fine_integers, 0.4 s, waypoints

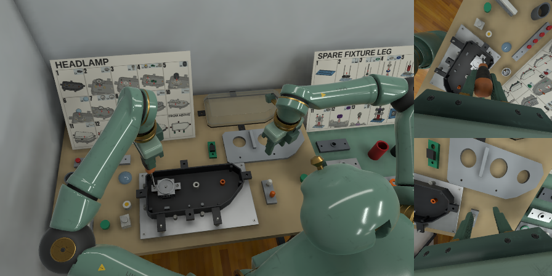R 479 -97 128, 1 0 -100, 27 -96 0, 44. L 521 278 205, 0 0 -100, 98 18 0, 29. Base. Camera 89 314 902, 52 -24 -82, -37 -93 4
47921,-9730,12840,-31128,-4233,-115,4450,52075,27792,20541,-20070,-24164,-65,2877,0,0,0

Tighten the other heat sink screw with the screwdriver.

47791,-9726,12926,-31108,-4314,-145,4450,52075,27792,19741,-21508,-22873,-41,9,-5,-36,4
